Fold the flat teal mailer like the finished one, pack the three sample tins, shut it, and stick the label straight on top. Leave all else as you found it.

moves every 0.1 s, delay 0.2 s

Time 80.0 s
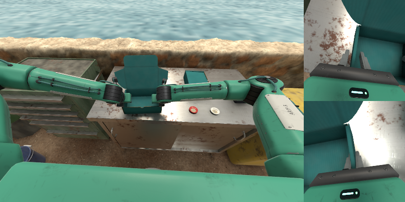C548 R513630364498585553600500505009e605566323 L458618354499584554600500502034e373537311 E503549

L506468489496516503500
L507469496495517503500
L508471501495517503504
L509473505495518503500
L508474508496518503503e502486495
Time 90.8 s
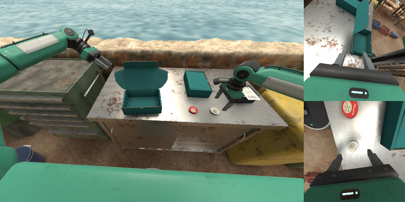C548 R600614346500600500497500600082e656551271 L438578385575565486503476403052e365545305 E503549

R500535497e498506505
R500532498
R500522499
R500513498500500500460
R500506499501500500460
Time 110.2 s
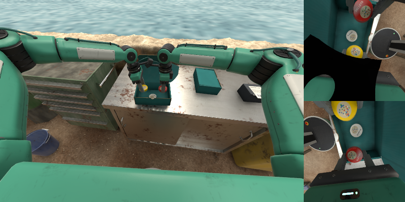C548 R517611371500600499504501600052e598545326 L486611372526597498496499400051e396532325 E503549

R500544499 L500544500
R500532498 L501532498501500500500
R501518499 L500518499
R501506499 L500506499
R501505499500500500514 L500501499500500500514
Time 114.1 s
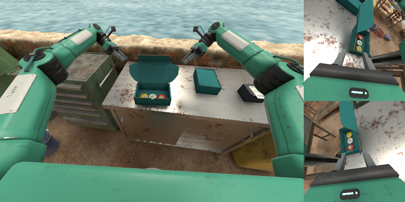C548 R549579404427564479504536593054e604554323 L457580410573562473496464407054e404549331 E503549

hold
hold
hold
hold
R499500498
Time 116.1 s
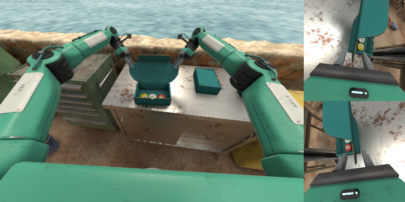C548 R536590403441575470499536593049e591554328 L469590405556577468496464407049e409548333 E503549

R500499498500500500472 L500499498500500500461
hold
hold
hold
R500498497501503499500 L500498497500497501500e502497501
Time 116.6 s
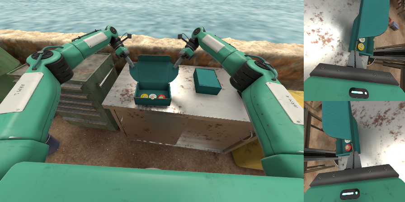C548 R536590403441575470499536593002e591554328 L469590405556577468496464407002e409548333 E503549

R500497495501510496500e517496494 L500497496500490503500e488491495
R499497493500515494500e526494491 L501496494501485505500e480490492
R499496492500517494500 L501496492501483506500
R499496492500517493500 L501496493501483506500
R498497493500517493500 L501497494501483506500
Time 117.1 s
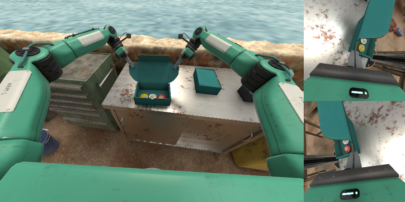C548 R536589401442580482520535591002e603552324 L469589403555581480517466408002e399543329 E503549

R498498494501518494500 L502497494501483506500
R498497493501518493500 L503496493502483506500
R497496492502517494500e511486493 L503496492503483505500e490483491
R497497492502517494500e509485493 L503496491503483505500
R497497492502517494500e505487496 L503496492503483505500
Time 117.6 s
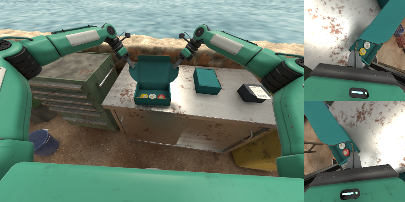C548 R535588398450587503554528579002e614546318 L470588400548587500550473418002e390535323 E503549

R496498492502517494500e503486496 L504497493503483505500
R496499492503517494500 L504498492504483505500
R495499491504517495500 L504498490506484504500
R495498490505516496500 L504497489508485503500
R495498489507515496500 L505497488509485502500
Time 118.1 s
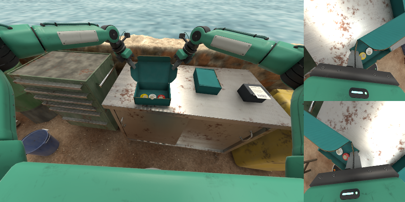C548 R533587394464590523580517558002e618538314 L471588396536591522576485437002e387524317 E503549

R495499488508515496500 L505498488509485502500
R495501488508516497500e496484498 L506499488509485501500
R494501488508516498500 L506500489509485501500e507487498
R494501488508515498500 L505500489509485500500e507493501
R493502489508515498500 L505501489509485500500e510493502
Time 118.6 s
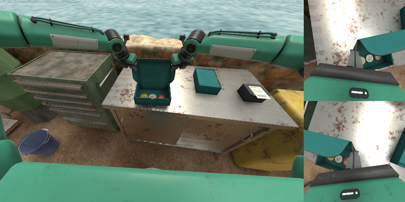C548 R531587389481586546595504532002e619528311 L473587390521587545592497462002e389512313 E503549

R493503491508516499500 L506501490508485500500e510500506
R494502492508516500500 L507501492508485499500e508508509
R494502492507515500500 L507501492508485498500
R493503492507515501500 L506502491508485498500
R493503491508515501500 L506502491509487498500
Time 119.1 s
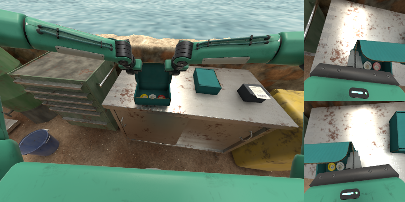C548 R529588384500578562600500501002e612524314 L475589386504578563600500492002e394511316 E503549

R494505490510512501500 L505504489511490497500
R496507487514506500500 L503506487515495498500
R497508484517502499500 L502507485518499499500
R497510484518500499500 L502509484518500499500e508514511
R497511485518499499500 L502510485518500499500e508521514
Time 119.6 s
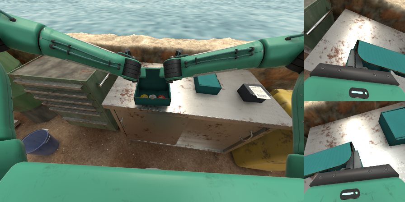C548 R527591378512561578598504482002e606526318 L476592380495560579600496509002e399514320 E503549

R498513486519499499500 L502511487519501499500e503535516
R498514487519499498500e485519512 L502513487519501499500e502542517
R498516488518499498500e482521513 L501515487518502500500e502547515
R498519488518498498500e482525513 L500517487518503501500e502547513
R498522488518496496500 L500520488517504502500e502549510
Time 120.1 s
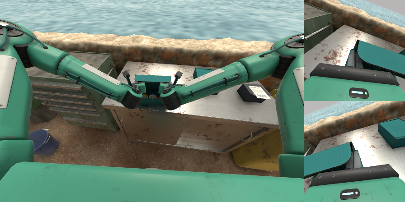C548 R527598371512530595598509484002e600535323 L476599373496529596599492507002e402532328 E503549

R499521490514496496512e488529509 L501519490514504502500e499544506
R499513494505498498500e499522503 L501511495e497525501
L502504498500501501500
L501501499
R500499492e504507499
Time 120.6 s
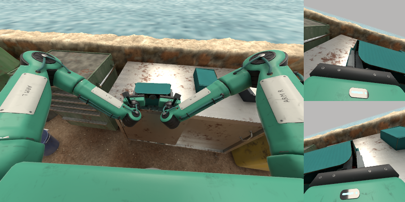C548 R526606367509509599599507491014e595546327 L476605369500508600600492501002e402549331 E503549

R498497475e506518499
R497497467499498498500
R498498477496495493500
R498500490494493488500
R500501496492491486500e512484494
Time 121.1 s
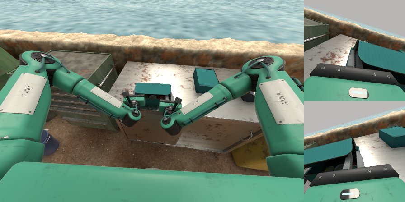C548 R525605356506512599600502494014e597549327 L476605369500508600600492500002e402549331 E503549

R501501497492491486500e520488492
R503500497492491487500
R503500498492490487500e523489488
R504499498491490486500e525490486
R507499499491491486500e526492485
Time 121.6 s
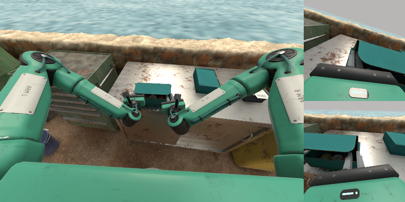C548 R526606355493527596596477513014e606542322 L476606369501508600600492500002e402549331 E503549

R508497499492491486500e525489484
R509495499492491487500e522484483
R510493500492491487500e523485481
R510490501492490486500e520480480
R509486500491490486500
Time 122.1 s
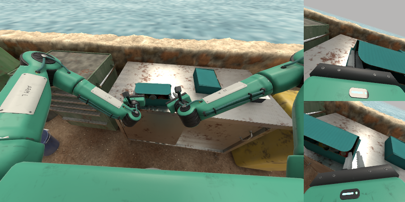C548 R530604355486544588583456535014e619535313 L476606369500508600600492500002e402549331 E503549

R507482500491491486500
R503480501492491486500
R498479502492491486508e496467487
R491479502492491487500e487467491
R485482502492491487515e477465496
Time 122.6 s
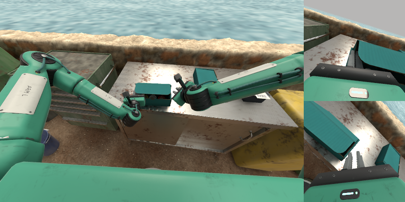C548 R533595356485562577561444556014e622516304 L476606369500508600600492500002e402549331 E503549

R480485503491491486500
R476488503491491486507
R473492504492490486500
R471496505492490486506
R469499506492491486500
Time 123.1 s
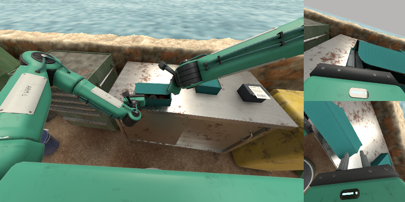C548 R522588358491576564533442574036e605499304 L476605369500508600600492500002e402549331 E503549

R468502507492491486505
R467504507492491486500e454499515
R471504506493492489500e461502513
R485502502496496494500
hold
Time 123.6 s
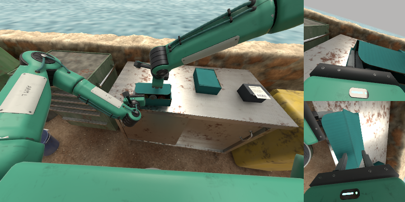C548 R505589362502586551505449586047e581495310 L477605369501508600600492500002e402549331 E503549

R502499499
hold
R501501499
R501505499
R502506499500501500500 L499501500499499501512
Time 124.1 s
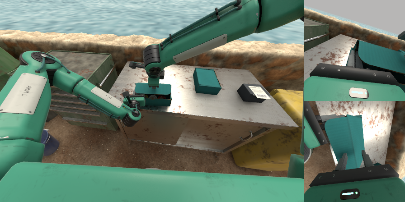C548 R504589362503587550504450587047e580496311 L477605369501508600600492500002e402549331 E503549

R502504499
hold
hold
L500499492500500500500e496507499
L500497475e487525496
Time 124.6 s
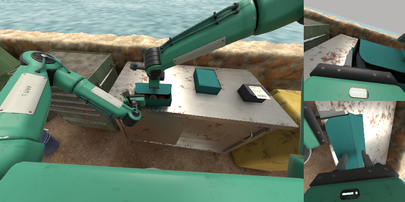C548 R504591362503587550505450587047e580496312 L476606369500509600600493501014e402549331 E503549

L499497465497500500500e484530494
L497498468491500500500e484517493
L495500478487501501500e484499493
L490502489484501502500e478489490
Re499501501 L486502498483501502500e471484484
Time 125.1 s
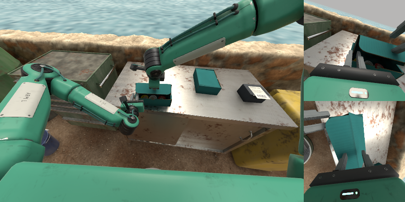C548 R504592362503587550505450587047e580497312 L475606355501521598600493501014e394557328 E503549

R500499499 L483500507483501501500e466480480
L480501513482501501500e464480476
L478500519482501501500e466479474
L478500523482501501500e472479476
L479500527482501501500e480481480
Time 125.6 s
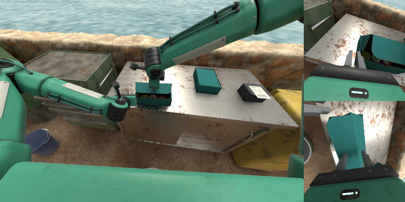C548 R504591362503587550505450587047e580496311 L465606360502553585600496501014e377546316 E503549

L481499530483501501500e486483485
L484500532483502501500e495486492
R501499499 L489500533482502501505e505487501
L495500532482501501500e513488509
L503501531482501501517
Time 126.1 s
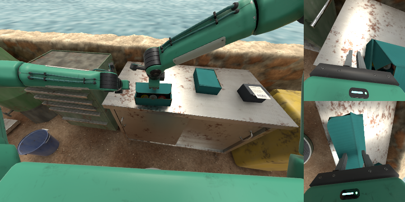C548 R504591362503587550505450587047e580496312 L455607377502578562600498499015e371537310 E503549

L511503530482501501500
L519505528483501501514
L528506524483501502500
L535508520482501502514
L541510517482501501500e557513530
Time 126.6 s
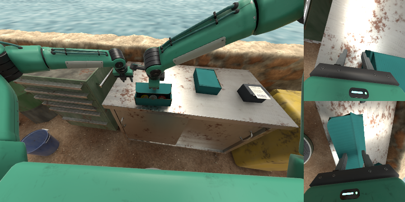C548 R504591362503587550505450587047e580496311 L462610394501594533600499498046e388536322 E503549

L543511513483501501514e561515527
L543512509483501501500e563519523
L540512504483501501513e561522517
L534511498483501501500e558522512
R500503498 L525509492485501501503
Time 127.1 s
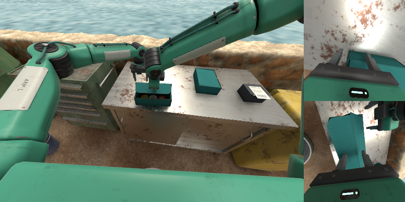C548 R504591362503587550505450587047e579496311 L484616401500600498600500496087e421545336 E503549

R500512498 L513506485489501501500
R500519499 L503505484493500500500
R500520504 L499502491497500500500
R500519507
R501518505
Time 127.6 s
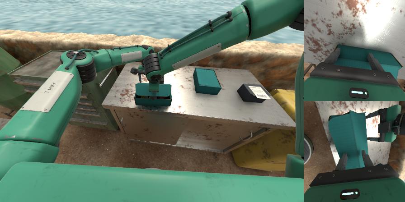C548 R504598363503587550505450587047e578500314 L491620396499598479600500495090e432550338 E503549

R501516502
R500516500e494509506
R500515497e493507505
R500512493
R500510490501500500519
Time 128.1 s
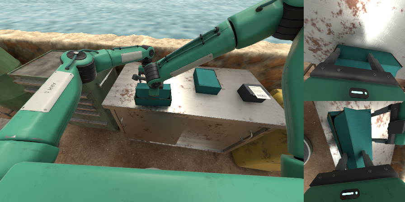C548 R504607363503587550504450587048e575504317 L491620396499598480600500495090e432550338 E503549

R499509488
R499508489500500500534
R500509492
R500511495 L500499498
R500514496
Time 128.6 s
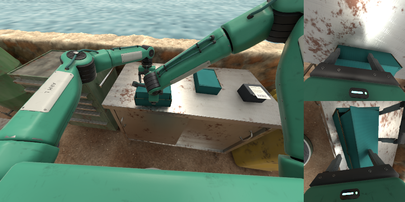C548 R504613358503586550504449586088e574506319 L491620396499598479600500494090e432550338 E503549

R500515497
R500513498
R500510498e497507504
R500508499e497505503
R500505499
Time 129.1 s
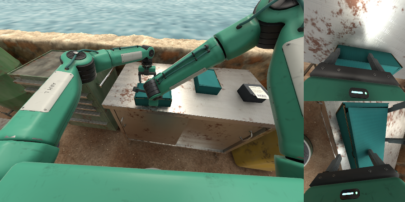C548 R504619357503586551504449586088e571510321 L491620396499598479600500494090e431550338 E503549

hold
hold
R500482496 L500485506501500500500
R503465493 L499471510502500500495
R519466491501501500500e522477484 L497470500504500500500
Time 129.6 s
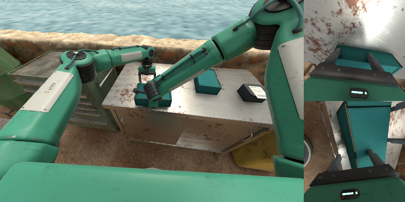C548 R504618356503586550504449586087e572509320 L491618397499598480600500494090e432549337 E503549

R536478492503503499494e529482484 L495476488505500500476
R547487494504503499500e543497488 L493479483506500499500
R552493496505503499495e558514492 L492479482506500499473
R554496496505504498500e563524492 L492478481506500500500e475480492
R554496496505504498496e562528488 L492478480506500500473e477480491
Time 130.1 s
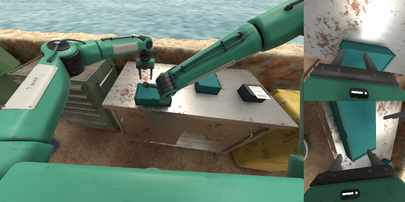C548 R523606354506583555507444583076e593504313 L488604393500599490600500494040e421539335 E503549

R554495496506504498500e561529482 L490476478506500499500
R554495496506504498496e558529476 L489476477506500499484
R553495496506505498500e558535472 L492484484504500500500
R554495497507505497497e555541468
R555496498507505497500e548535463
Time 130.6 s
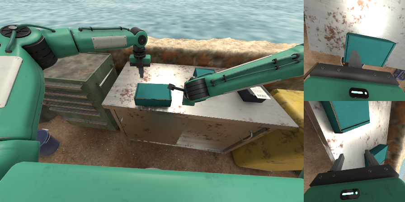C548 R553604352513577563512436576068e627520301 L483593382500600501600500494000e407529329 E503549

R554496498507505498496e544531457
R553494497508505497500e538530455
R553494496508506497496e535532452
R553494496508506497500
R554494497508506497497
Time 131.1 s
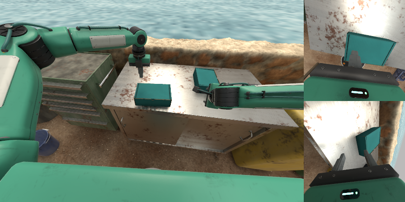C548 R583602351523566571515425565057e652539276 L483593382500600500600500494000e407529329 E503549

R553494498508505497500e519528448
R553494498508505497496e515526449
R553494497508506497500
R553493497508506498496
R552494497508505498500
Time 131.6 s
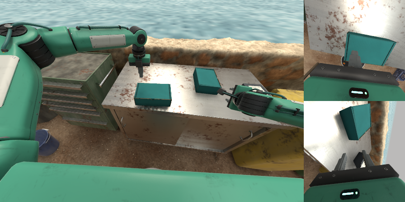C548 R614599351534554577517416551050e662552246 L483593383500600500600500494000e406529329 E503549

R553493497508505497496
R553493497507505497500
R552493497506504498500
R552494497506504498500e497511472
R552494497506504498500e497510477
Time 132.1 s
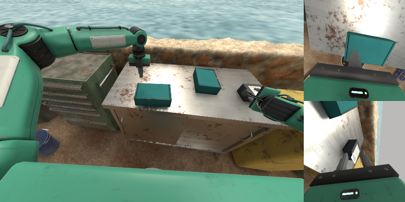C548 R644596350543542580518409538042e663559224 L483593383500600500600500494000e406529330 E503549

R552494496505504499500e497508480
R548494496504503499497e497506486
R529495497503502499497
R508497498
R499498499
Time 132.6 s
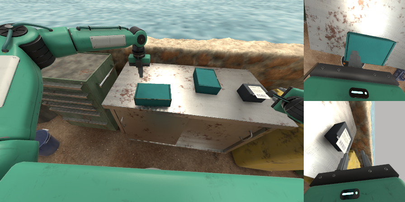C548 R669594349548534581518406529039e661564214 L483593383500600500600500494000e406529330 E503549

hold
hold
hold
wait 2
R498498500 L498498499
R498497500
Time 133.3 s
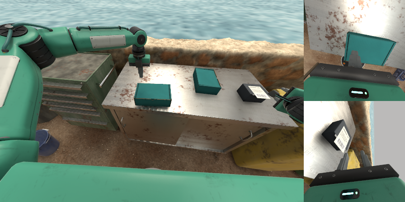C548 R669594349549534581518406529039e661564214 L483593383500600500600500494000e406529330 E503549

L498499500
hold
hold
R501510500503494498500 L499499498
R503521501505488497500
